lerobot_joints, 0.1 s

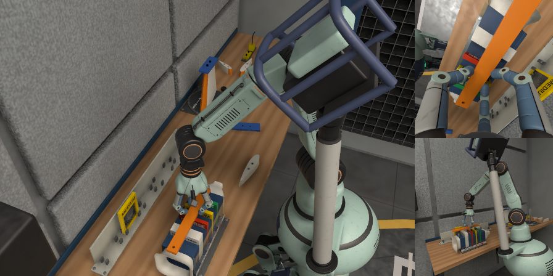R joints -35 3 120 0 47 35, 287 237 180, -4 10 -99, 100 0 -4, 32, tips 0 -28 147, 18 13 145, -19 13 144. Torso joints 227. Base. Camera -30 873 1148, 28 -67 -69, -92 -39 0
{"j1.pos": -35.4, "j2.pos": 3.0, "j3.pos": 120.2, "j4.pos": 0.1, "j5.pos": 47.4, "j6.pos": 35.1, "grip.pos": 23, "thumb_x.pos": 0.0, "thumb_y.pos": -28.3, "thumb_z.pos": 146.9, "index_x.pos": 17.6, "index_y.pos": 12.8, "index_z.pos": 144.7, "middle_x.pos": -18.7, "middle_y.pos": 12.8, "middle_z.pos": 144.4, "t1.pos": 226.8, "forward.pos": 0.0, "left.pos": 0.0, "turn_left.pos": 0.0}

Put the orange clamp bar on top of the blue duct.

{"j1.pos": -35.4, "j2.pos": 3.4, "j3.pos": 120.4, "j4.pos": -0.1, "j5.pos": 47.0, "j6.pos": 35.3, "grip.pos": 12, "thumb_x.pos": 0.0, "thumb_y.pos": -14.3, "thumb_z.pos": 141.9, "index_x.pos": 15.6, "index_y.pos": 3.8, "index_z.pos": 141.7, "middle_x.pos": -15.7, "middle_y.pos": 2.8, "middle_z.pos": 141.4, "t1.pos": 226.8, "forward.pos": -0.1, "left.pos": -0.1, "turn_left.pos": 0.0}
